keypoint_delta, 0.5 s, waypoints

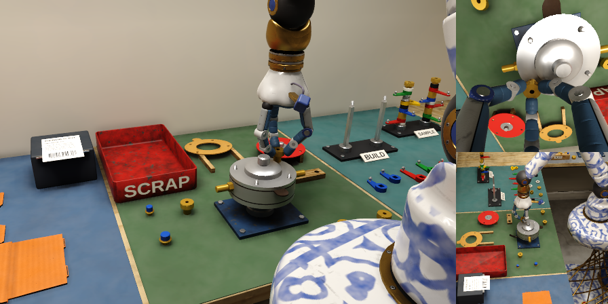R 102 308 692, 0 100 1, -95 0 31, 19, tips 0 -17 146, 14 10 145, -15 8 146. Base. Camera 429, 1 42 91, 100 -3 0

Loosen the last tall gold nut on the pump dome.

R500499499480500529522500468t500513493i486488491m518489489 B500500500
